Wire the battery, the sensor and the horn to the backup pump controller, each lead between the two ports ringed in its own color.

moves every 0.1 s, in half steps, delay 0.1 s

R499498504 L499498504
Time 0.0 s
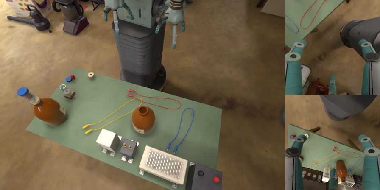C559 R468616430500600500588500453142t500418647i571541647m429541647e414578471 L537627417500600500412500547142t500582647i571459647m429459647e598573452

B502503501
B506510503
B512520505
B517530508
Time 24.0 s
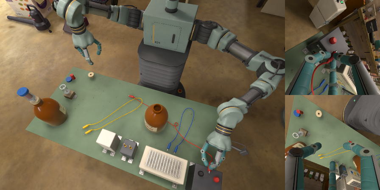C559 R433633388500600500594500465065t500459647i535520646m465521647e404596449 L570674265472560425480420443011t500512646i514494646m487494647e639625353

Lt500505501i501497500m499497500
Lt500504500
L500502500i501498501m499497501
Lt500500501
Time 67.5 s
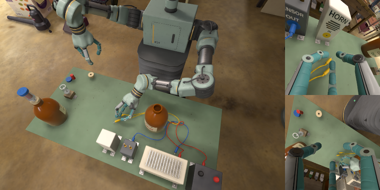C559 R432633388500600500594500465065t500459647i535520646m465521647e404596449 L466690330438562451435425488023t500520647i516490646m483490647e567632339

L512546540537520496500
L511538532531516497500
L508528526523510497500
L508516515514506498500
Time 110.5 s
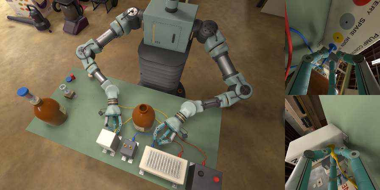C559 R457698308508532406578557526008t500488644i510507645m491508646e412655417 L517693295428528436547452426024t500520647i517490647m483490646e626666352

hold
Rt500514492i480489487m519486487
Rt500511494i484491491m515489491 L501496504
R496496497t500504498i494497497m505496497 L510486524494506497500
R500496502t500499500i501500500m500501500 L521476548487512492500
R502496502t500498500i502501500m499501500 L535464574479520489500
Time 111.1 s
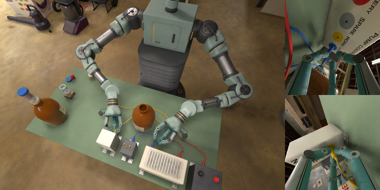C559 R457698308508532406578557526009t500488645i510507645m490509646e412655417 L517693296428527436546451426024t500520647i517490647m483490646e627666353

R501496504t500497500i502501500m498501500 L542456594474526486500
R499492518 L544454608470532483500
R496482536i501500500 L537460617468534483500
R491466555t500501500e472476534 L522472623469534481500
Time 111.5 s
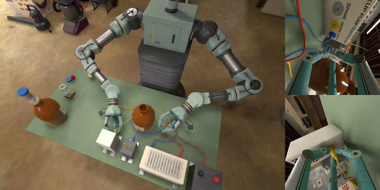C559 R457697309507532406578558525015t500485645i513509645m488510646e412655417 L524686312421525444531437429024t500520647i517490647m483490646e639660358

R483446568500500502500t500501500e463456545 L503484626467534481500
R473428571503500509500t500499501i501500500m498500500 L479496622467534479500
R459416567506500515500t500497501i502501500m497500500 L458504615467534479500e471496475
R452410563507498519500t500496501i503501501m496500500 L434510603469534479500e439500452
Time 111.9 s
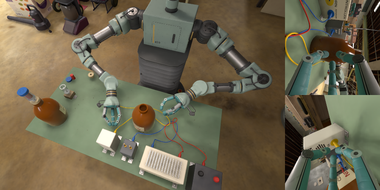C559 R454689320506533406577559525016t500485645i514509645m487510646e406648425 L526683335413525456507420440024t500520647i517490647m483490646e646655361

R448412565507498521500t500497501 L415510590471532479500
R445416568509500522500t500498501 L399510578473528478500
R442420572509500522500 L392508568473522476500
R439428578509500524500 L389508564476518472500
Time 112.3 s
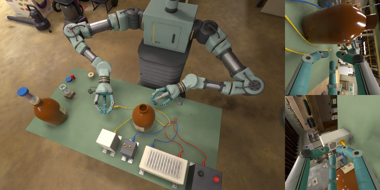C559 R445674332502537407568567529022t500481646i516510646m483510646e399633438 L511685352410530469486411457024t500520647i517490647m483490646e631656351

R437436579509500524500 L387506562478516470500
R438446575507500521500 L383508553481514469500
R443454566507500517500 L380512540483514467500
R451466555506500515500 L380522514487512464500
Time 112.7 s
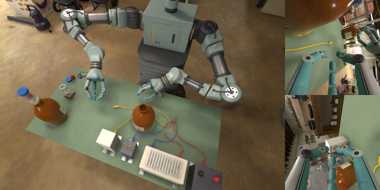C559 R433662346496542409558575532023t500480647i517510646m483510646e396623456 L491687363413541474465410473024t500520647i517490647m483490646e599654340

R463474543504500513500 L386532491491512464500
R480484525 L404540467497510469500
L424544454500508476500
R502494502 L449538452503504482500
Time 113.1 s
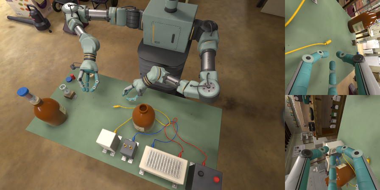C559 R425657355493544411552578534023t500480647i517510646m483510646e395622468 L469694363422558477445419482024t500520647i517490647m483490646e572642339

L466530458502502488500
L482518475
L491508491500502498500
L500502498
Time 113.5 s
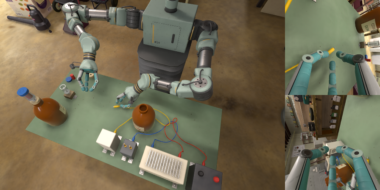C559 R425657355493544411552578535023t500480647i517510646m483510646e395622468 L461700355427565479437424483024t500520647i517490647m483490646e564637340

hold
hold
hold
hold
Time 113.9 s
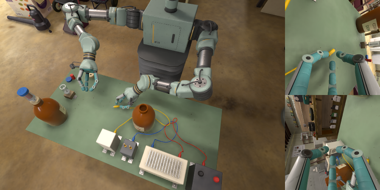C559 R425657355493544411552578535023t500480647i517510646m483510646e395622468 L461701355427565480437424483024t500520647i517490647m483490646e564637340

hold
hold
L504496501
hold
hold
L504498503
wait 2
L496496497500508500500
L489496494500516500500
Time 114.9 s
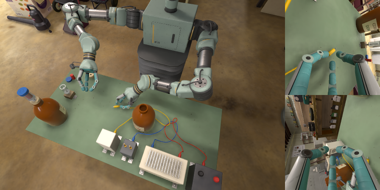C559 R425657355493544411552578535023t500480647i517510646m483510646e395622468 L461701355427565480437424483024t500520647i517490647m483490646e564637340

L481502493500520500500
L481512495500518500500
L482520497500512500500
L488524498
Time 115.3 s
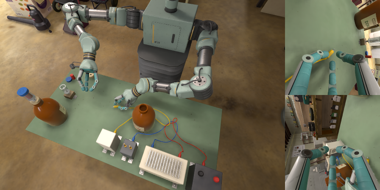C559 R425657355493544411552578535023t500480647i517510646m483510646e395622468 L458703354425565488435424490024t500520647i517490647m483490646e562635341

L494522501
L500518500t500495500i496502500m503502500
L502510500500500500500t500494500i495503500m504502500
L504508501t500494500m504501501
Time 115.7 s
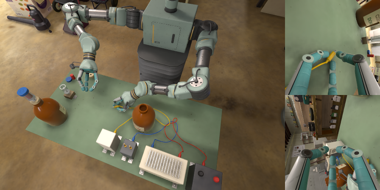C559 R425657355493544411552578535023t500480647i517510646m483510646e395622468 L456706354425565490435424491022t500519647i517492647m483491646e561638341

R502498500 L504506501t500494500i495501500m504500501
L504506503t500494500i495501500m504500501
Lt500494499i499498500m500497500
Lt500498499i497498499m503498499
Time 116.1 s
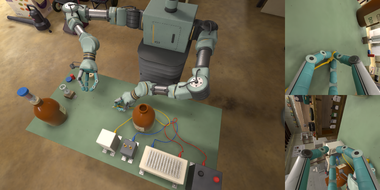C559 R425657355493544411552578535023t500480647i517510646m483510646e395622468 L456707354425565490435424491009t500511647i513496647m487496647e561638341

Lt500497498i494500498m506500498
L502502500i494500498
L502492500
L502480500
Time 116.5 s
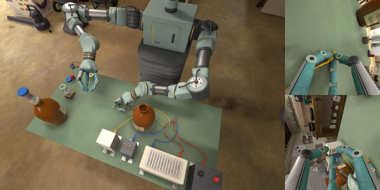C559 R425657355493544411552578535023t500480647i517510646m483510646e395622468 L456707353425566490435424491008t500510647i512496646m487496646e561638341

L502464502
L502456502i495501498m505501498
L502464502
hold
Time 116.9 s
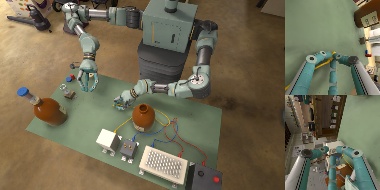C559 R425657355493544411552578535023t500480647i517510646m483510646e395622468 L456701354425566490435425491007t500509646i512495647m487495647e561634341

hold
hold
L515474506500496498500
L528448514501490496500
L543420521501486496500t500499500
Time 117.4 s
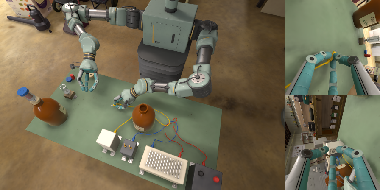C559 R425657355493544411552578535023t500480647i517510646m483510646e395622468 L457700354426566489435425490008t500509646i512495647m487495647e561631341

L553410522503484494500
L562404520503482494500
L567406514505480495500m506501497e541408508
L574412507505480495500e549416512
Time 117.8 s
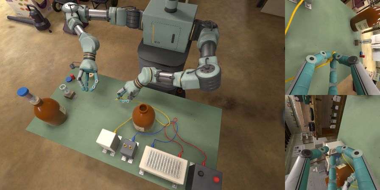C559 R425657355493544411552578535023t500480647i517510646m483510646e395622468 L465684357429568483434427483007t500509646i512495647m487495647e566616341

L579416500505480495500
L584424491505480495500i494501498
L587428485505480497500
L592436478505480497500
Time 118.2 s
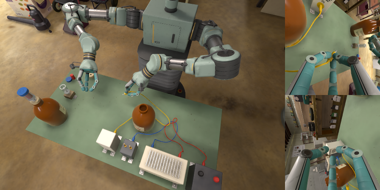C559 R425657355493544411552578535023t500480647i517510646m483510646e395622468 L479669357434571476434430472007t500509646i512495647m487495646e577600343

L593444474505480497500t500500499i494501497
L597452464502478498500
L595460458502478500500
L593470448500476500500
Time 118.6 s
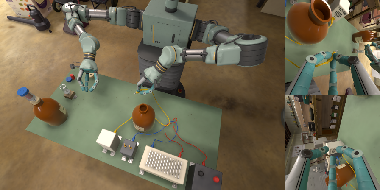C559 R425657355493544411552578535023t500480647i517510646m483510646e395622468 L496659351439573469438431462008t500509646i512495647m487495646e594590348

L590478439500476500500
L582490428498476502500t500498499i495501498m505501498
L573496418496476501500
L564506411493474503500
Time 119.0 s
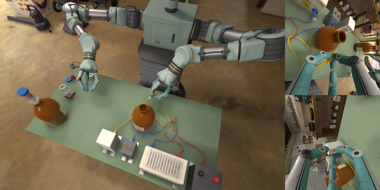C559 R425657355493544411552578535023t500480647i517510646m483510646e395622468 L513655340443572461445431453008t500509646i512495646m487495646e612589352

L559510408493474503500
L555516405493476503500t500499500
L553516403494476501500
L551518403493476503500
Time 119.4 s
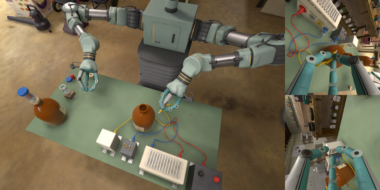C559 R425657355493544411552578535023t500480647i517510646m483510646e395622468 L524656323449570450454428448007t500508645i512495647m487495646e621595352

L549520404493474503500
L547524406491476503500m505500498
L547524406491476503500
L547526406491474503500
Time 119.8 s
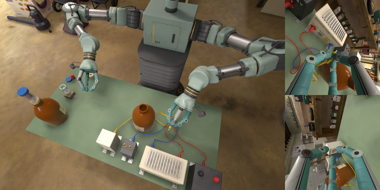C559 R425657355493544411552578535023t500480647i517510646m483510646e395622468 L533661304456567440463426444007t500508646i512495647m487495646e625602351

L549524404491474503500
L550520409490474500500m505501498
L550518413490476500500i494501498
L536524427494480501500
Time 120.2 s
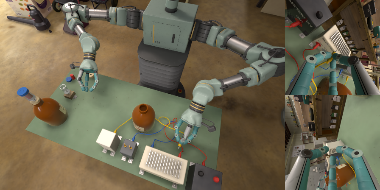C559 R425657355493544411552578535023t500480647i517510646m483510646e395622468 L542665286466563430473422443007t500508646i512495647m487495646e626608349

L517532442496488501500
L502536462
L497534479i496501498m504501499
L497522493i499500500m501500500
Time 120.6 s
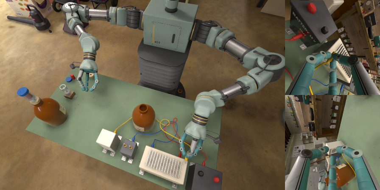C559 R425657355493544411552578535023t500480647i517510646m483510646e395622468 L546672273472561425479420443007t500508646i512495647m487495646e623614346

L498512500t500501500i501500500m499500500
L500508502t500503500i502499500m498499500
L502510500t500504500i503498500m497498500
hold
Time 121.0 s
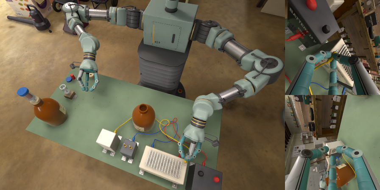C559 R425657355493544411552578535023t500480647i517510646m483510646e395622468 L546675273472560425479420444010t500509646i513495647m486495647e622616345

Lm499499500
Lm501500500
hold
hold
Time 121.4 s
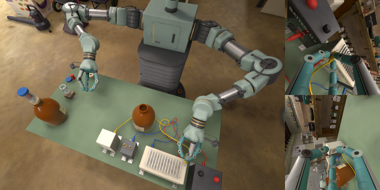C559 R425657355493544411552578535023t500480647i517510646m483510646e395622468 L546675273472560425479420444015t500513646i516493647m485494646e622616345

Lt500502501i494502499m505500500
hold
Li494502500m505501500
Lt500498499i496501498m504500498
